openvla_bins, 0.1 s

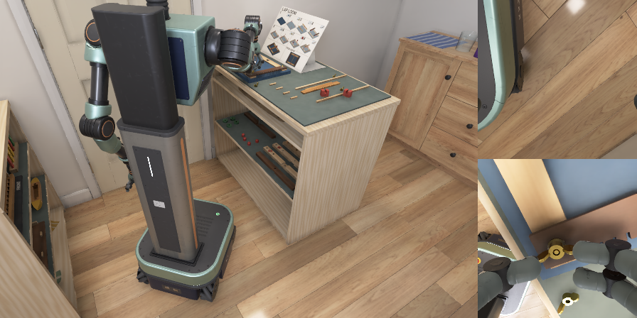R 66 -483 1589, 0 78 62, 99 -10 13, 23, tips 0 -21 130, 12 19 131, -12 19 130. L -521 180 1552, -6 77 63, -96 -23 18, 126, tips 0 75 145, 12 -74 147, -12 -74 147. Base. Camera 1480, 0 -78 -62

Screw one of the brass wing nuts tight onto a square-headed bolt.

128 128 128 128 97 104 46 128 128 128 128 128 128 128 128 128 128 128 128 128 128 128 255 128 128 128 128 128 128 128 128 128 128 128 128
